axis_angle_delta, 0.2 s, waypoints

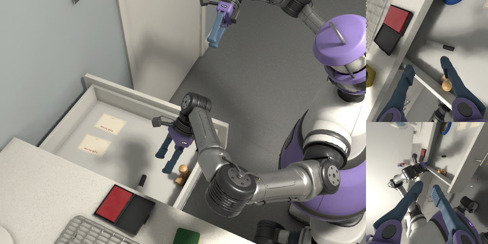R 492 -17 350, 2 91 -42, -1 -42 -91, 20. L 485 362 165, 25 58 -78, 70 -67 -27, 60. Camera 115 929 1212, 29 -55 -79, -90 -44 -2

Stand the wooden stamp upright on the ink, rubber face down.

right position: 0.0 0.0 0.0
left position: -1.0 -1.6 -0.7; rotation: -0.50 0.54 -0.67 8.9; gripper: 5.8
